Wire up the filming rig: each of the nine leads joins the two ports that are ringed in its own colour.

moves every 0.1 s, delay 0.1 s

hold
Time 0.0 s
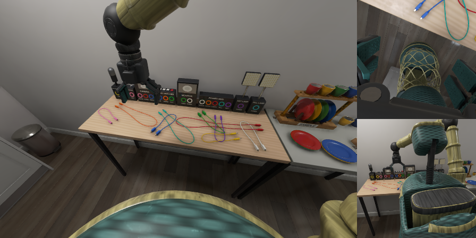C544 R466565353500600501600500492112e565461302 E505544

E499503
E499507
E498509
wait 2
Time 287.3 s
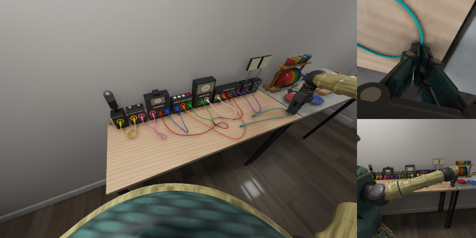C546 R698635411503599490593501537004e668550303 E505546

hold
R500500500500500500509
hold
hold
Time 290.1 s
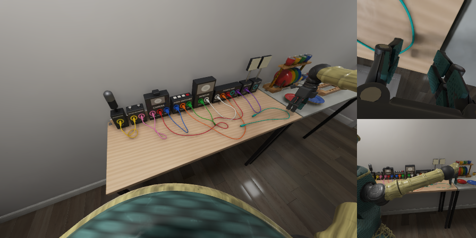C546 R698627411504599490593500537056e667546302 E505546

R494488499500495500500
R488483498501491500500
R481478497501487501500e506493487
R472474496501481501500
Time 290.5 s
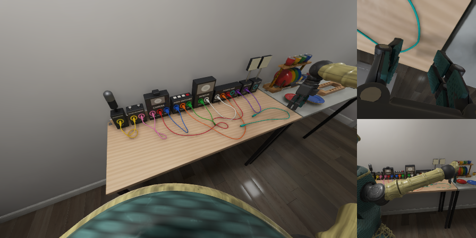C546 R694621411505600491588500547056e667544300 E505546

R464476495502477501500
R454479494502473502500
R447483492502470503500e507495483
R441488493502467503500e506499486
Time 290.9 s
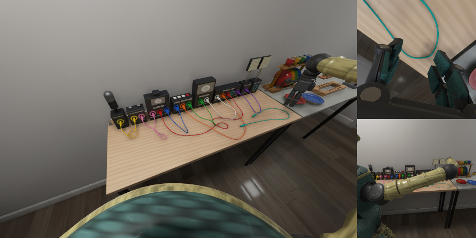C546 R677612409505600496565500576056e671539293 E505546

R441493493501466504500e504500491
R443498494501466505500e502501497
R446501495500466505500e500501500
R455504496500467504500
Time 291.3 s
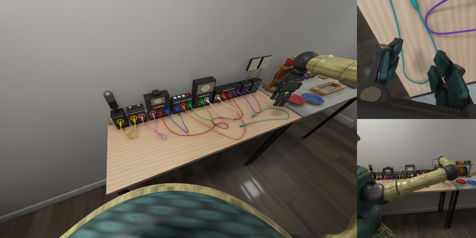C546 R652610406501600500519500598056e673539288 E505546

R464507499500468504500
R473510500499469504500
R482512501499472503500
R490513501500477502500e500508505
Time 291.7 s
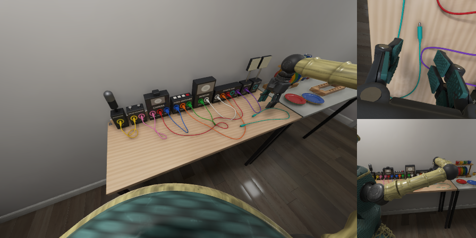C546 R638613405497600498471501596056e671539291 E505546

R494514501500482501500e500509505
R497512501500488501500
R498508501500492500500
R499505500500495500500
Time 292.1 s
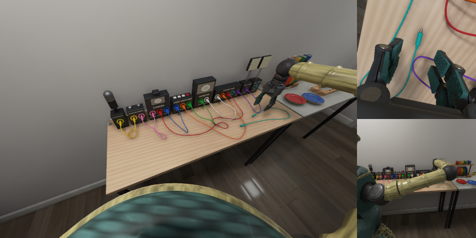C546 R636618406496600497449500586056e671542293 E505546

R499502500
hold
hold
R499499500500500500461
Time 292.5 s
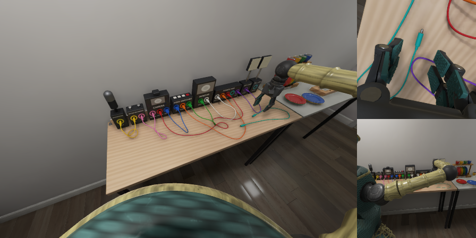C546 R636620406496600497446500584056e671542293 E505546

hold
R500500500
hold
hold
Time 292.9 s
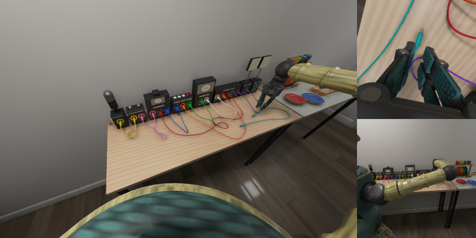C546 R636620406496600497446500584017e671542293 E505546

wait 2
R499502499
R499505499
R499511500
R499516500
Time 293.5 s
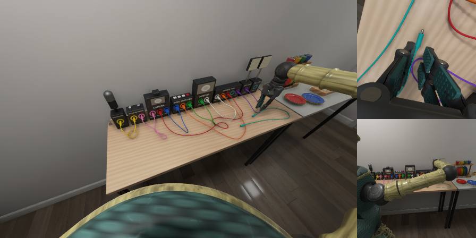C546 R636621406496600497446500584017e671542294 E505546

R498521499
R498523499
R499522499e502510501
R499519499
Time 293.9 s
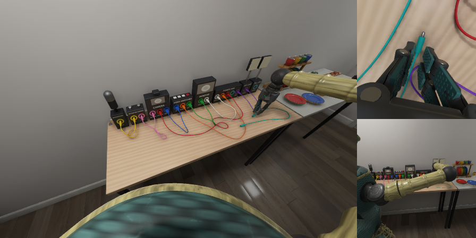C546 R636631406496600497446501584017e671545295 E505546

R499513499
R499507500
hold
hold
